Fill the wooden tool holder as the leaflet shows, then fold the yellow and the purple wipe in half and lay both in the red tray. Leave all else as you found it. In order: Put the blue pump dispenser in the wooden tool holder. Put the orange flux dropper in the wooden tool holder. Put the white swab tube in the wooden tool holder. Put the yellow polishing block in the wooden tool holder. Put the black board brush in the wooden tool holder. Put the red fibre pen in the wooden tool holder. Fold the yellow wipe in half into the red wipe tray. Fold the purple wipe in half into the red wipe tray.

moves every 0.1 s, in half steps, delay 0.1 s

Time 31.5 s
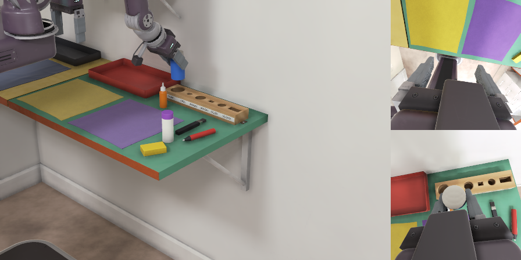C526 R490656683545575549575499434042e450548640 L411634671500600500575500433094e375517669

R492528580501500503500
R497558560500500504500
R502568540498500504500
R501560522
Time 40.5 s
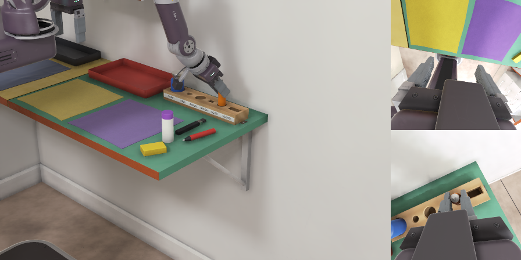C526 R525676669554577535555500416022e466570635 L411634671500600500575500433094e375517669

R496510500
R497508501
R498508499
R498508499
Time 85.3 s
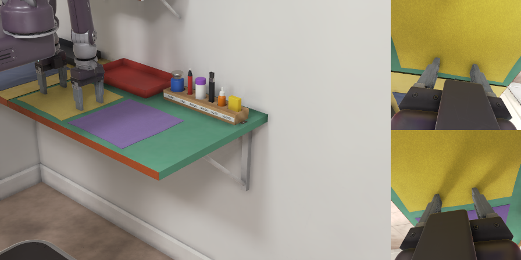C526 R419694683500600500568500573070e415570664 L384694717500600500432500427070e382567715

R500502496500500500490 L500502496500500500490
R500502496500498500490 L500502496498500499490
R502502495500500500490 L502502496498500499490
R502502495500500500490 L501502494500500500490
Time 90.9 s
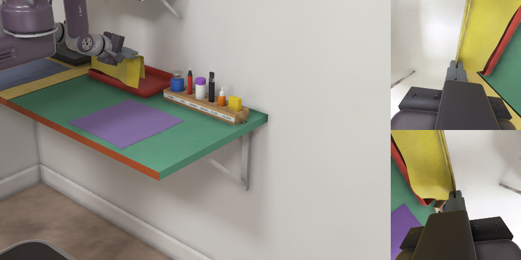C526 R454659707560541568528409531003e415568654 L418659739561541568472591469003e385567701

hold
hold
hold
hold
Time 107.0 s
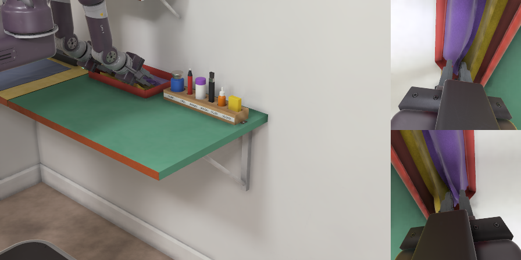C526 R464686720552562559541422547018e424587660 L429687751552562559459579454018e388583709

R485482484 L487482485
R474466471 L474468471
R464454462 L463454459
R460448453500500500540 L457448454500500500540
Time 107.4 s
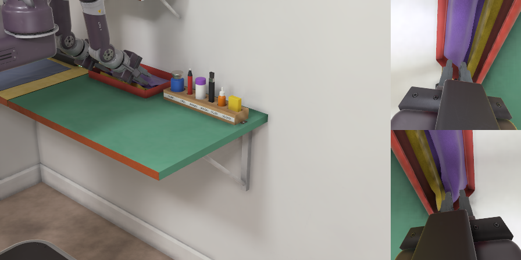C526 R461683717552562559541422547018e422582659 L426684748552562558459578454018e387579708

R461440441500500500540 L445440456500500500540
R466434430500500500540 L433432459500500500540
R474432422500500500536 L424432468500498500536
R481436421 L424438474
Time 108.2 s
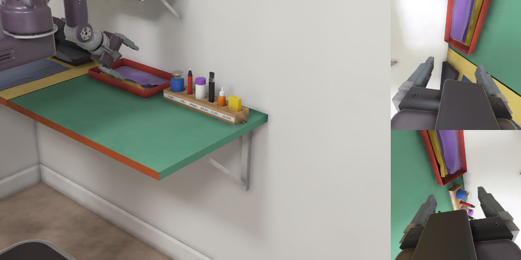C526 R450660690552562559541422547094e417556645 L401660734552562558459578453094e377556705

Re508496532
Re508498532
Re504498520
hold
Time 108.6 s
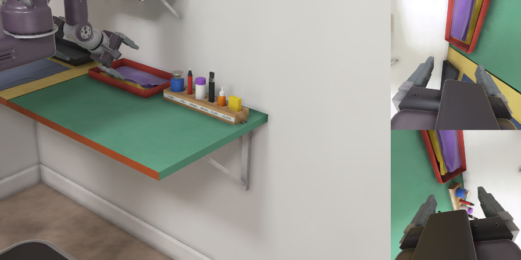C526 R451660690552562558541422547094e418555647 L400660734552562559459578453094e377556705

hold
hold
hold
hold
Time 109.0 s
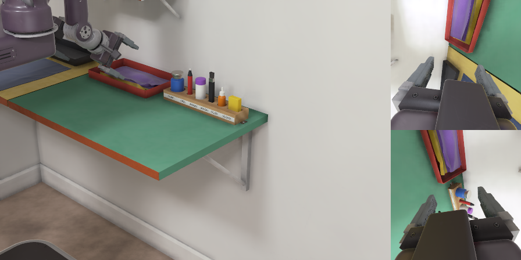C526 R451660690552562559541422547094e418555648 L400660734552562559459578453094e377556706

hold
hold
hold
hold
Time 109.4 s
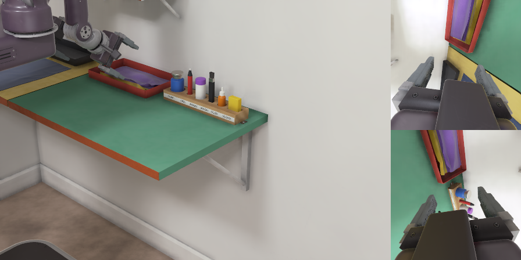C526 R451660690552562559541422547094e418555648 L400660734552562559459578453094e377556706

hold
hold
hold
hold
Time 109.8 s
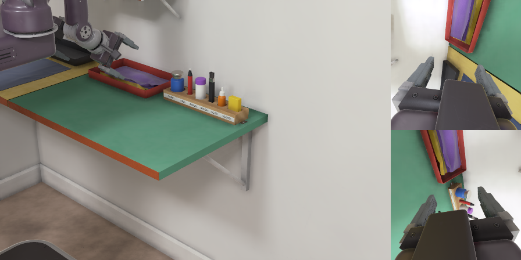C526 R451660690552562559541422547094e418555648 L400660734552562559459578453094e377556706

done
